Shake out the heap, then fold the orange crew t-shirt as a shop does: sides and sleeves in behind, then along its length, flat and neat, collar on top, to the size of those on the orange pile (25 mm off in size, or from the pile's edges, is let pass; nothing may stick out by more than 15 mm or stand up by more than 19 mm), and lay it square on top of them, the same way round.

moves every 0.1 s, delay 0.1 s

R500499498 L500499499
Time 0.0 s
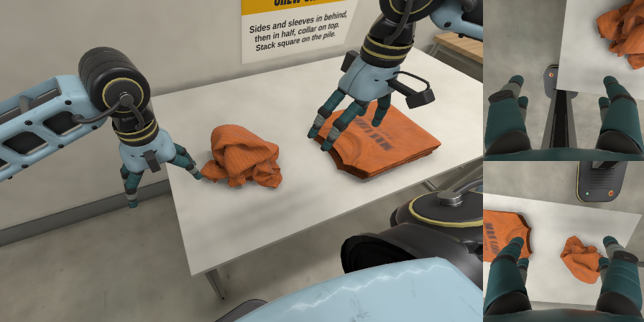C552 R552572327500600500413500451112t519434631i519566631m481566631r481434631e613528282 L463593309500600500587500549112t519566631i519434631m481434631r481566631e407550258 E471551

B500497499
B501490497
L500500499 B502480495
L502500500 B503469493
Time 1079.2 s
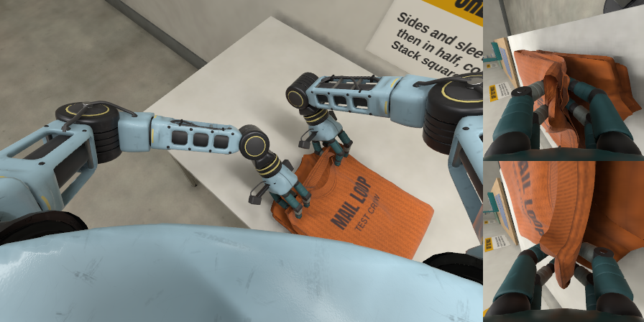C567 R571642315556566450451575544002t520492632i519510632m481506631r481490633e582563294 L539642279556566449452575544001t518503631i519486633m481488633r481505631e435584299 E506566

R499499499
hold
Rt499521488i500471482m500473483r500531480 Lt501483490i500532481m500531481r500474483
R500498500t499504495i500489493m500492494r500512491 Lt501500497i500515491m500513491r500493494
Rt499485499i500511499m500515500r500488498 L500499500t500519501i500493498m500490498r500516500
Rt499479499i500520500m500524500r500480498 Lt500526501i500484499m500482499r500525501
Rt499478500i500523501m500526501r500478499 Lt500525501i500481500m500479500r500527501
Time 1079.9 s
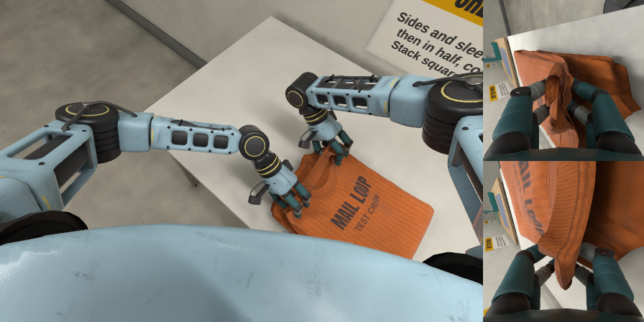C567 R571642315556566450451575544006t519489631i519511630m481508630r481489631e582563294 L539642279556566450451575544006t519509630i519487631m481488631r481508630e435584299 E506566

Rt500488500i500514501m500516501r500486500 Lt500513500i500487500m500487500r500516501
Rt500497500i500505500m500506500r500495500 Lt500503500i500495500r500506500
Lm500499500
Rm500499500 Lm500501500r500499500
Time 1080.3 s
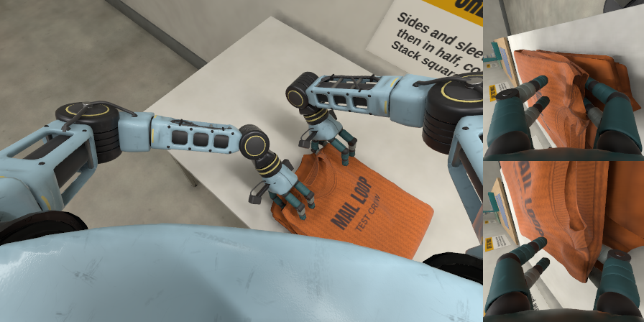C567 R571642315556566450451575544044t518469631i519530631m481531631r481470631e582563294 L539642279556566450451575544045t518531631i519469631m481469631r481531631e435584299 E506566

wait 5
R498499500 L498500500
R496499502 L496500502
R492499505501500501500 L493500505500500501500
R490499507 L490500507501500501500
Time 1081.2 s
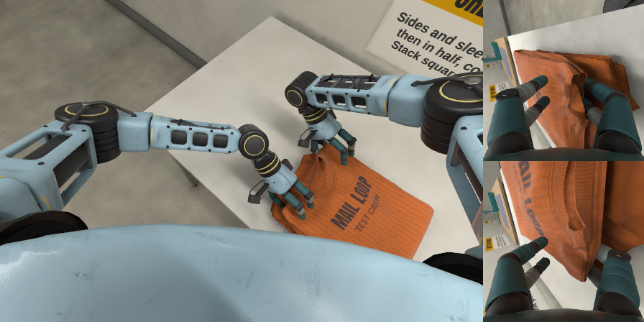C567 R571642316556566450451575544044t518470631i519530631m481530631r481470631e581563294 L538642280556566449451575544045t518530631i519469631m481470631r481530631e434584299 E506566

R489499508 L489500509
R489500508501500501500 L488499509501500501500
R489500509 L488499509501500501500
R488500509502500501500 L489499509501500502500
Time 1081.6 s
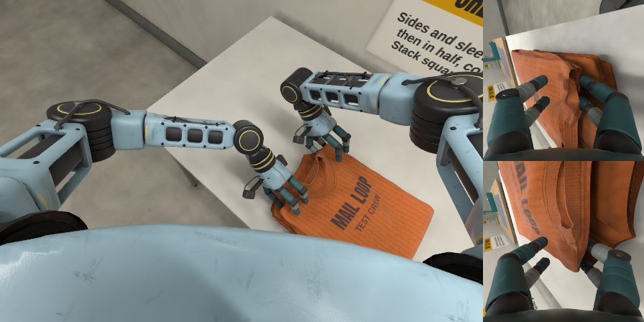C567 R567642319555567450450574545044t518470631i519530631m481530631r481470631e578564295 L535642283555567450451574545045t518530631i519469631m481470631r481530631e432583299 E506566

R488499509 L489500509
R489499508502500502500 L489500509501500501500
R489499508 L489500509501500501500
R489500508 L488500509502500501500
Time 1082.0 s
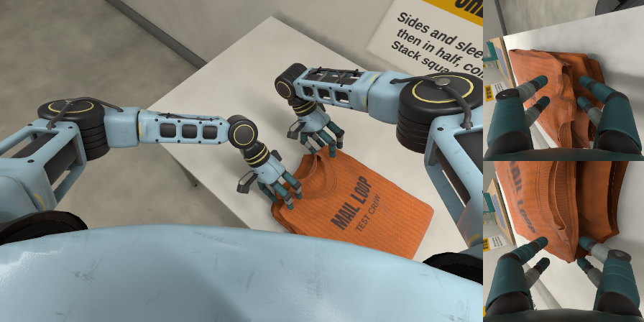C567 R563642322554568451450573546044t518470631i519530631m481530631r481470631e573565296 L531642286554568451449573545045t518530631i519469631m481470631r481530631e430582299 E506566

R489500509502499501500 L489499509502500502500
R488499509502499502500 L488499509502500502500
R488499510503499503500 L488499510502500503500
R488499510503500503500 L488500510502500503500e495492503
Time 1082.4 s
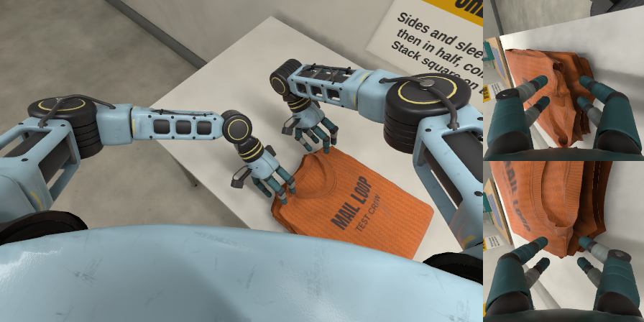C567 R560642326553570452448571547044t518470631i519530631m481530631r481470631e569566296 L527642290553570452448571547045t518530631i519469631m481470631r481530631e427580299 E506566

R488499510503500503500 L488500510502500503500
R488499510 L488500510503500503500
R488499509503500502500 L488499510
R489499508503500503500 L488499509503501503500
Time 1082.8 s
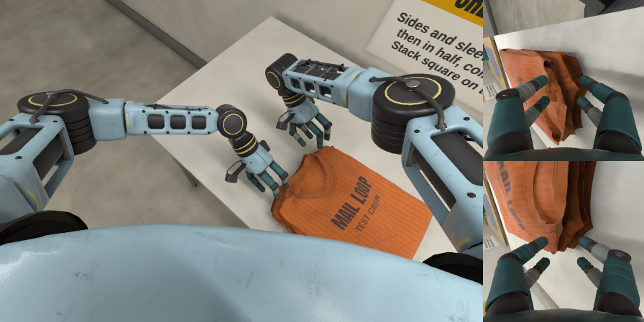C567 R556642330551573454446569549044t518470631i519530631m481530631r481470631e564567296 L523642293551573454446568549045t518530631i519469631m481470631r481530631e425578300 E506566

R490499507503500503500 L490499508
R491499507503500503500 L491499507503500503500
R493499505503500503500 L493499506504500504500
R495497504504500504500 L494498505505500505500
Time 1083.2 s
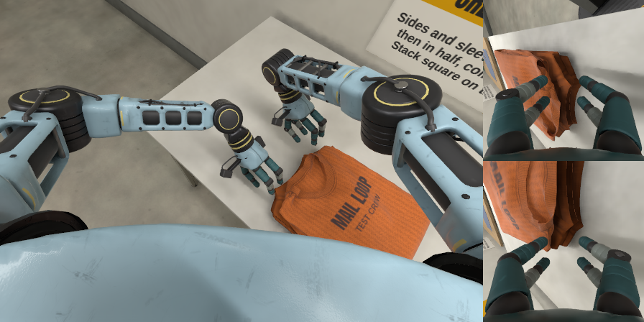C567 R552642333548576456444565551044t518470631i519530631m481530631r481470631e560567296 L519642296548576456444565551045t518530631i519469631m481470631r481530631e423576300 E506566

R496495503505500506500 L496495503505500506500
R497492502506500506500e518486504 L497492503505500506500
R497489502506500507500 L497489502505500506500
R497486502506500507500 L497487502506500506500
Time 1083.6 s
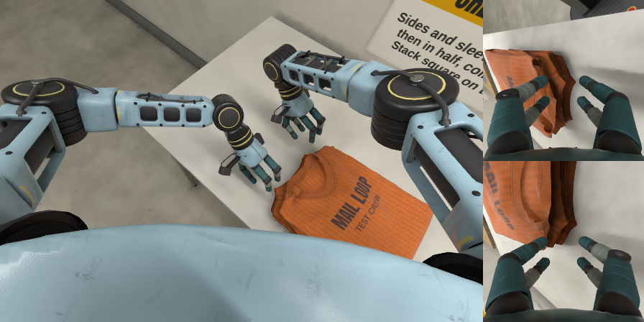C567 R550640334544581461440559554044t518470631i519530631m481530631r481470631e564565297 L518641298543581461440559554045t518530631i519469631m481470631r481530631e423573301 E506566

R497484501506500507500 L497484501506500507500
R498482501506500506500 L497482501506500507500
R498480500506500506500 L498481501506500507500e504482508
R499479500505500506500 L499480500506500506500e505482508
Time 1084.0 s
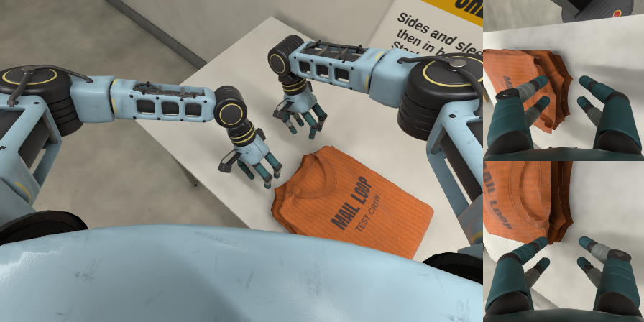C567 R549636335538586467436550558044t518470631i519530631m481530631r481470631e572559298 L517636299537586466436550558045t518530631i519469631m481470631r481530631e423569304 E506566

R499482499504500506500 L499482500505500505500e505484507
R500485499503500505500 L500486499504500504500
R500491499 L500491499
hold
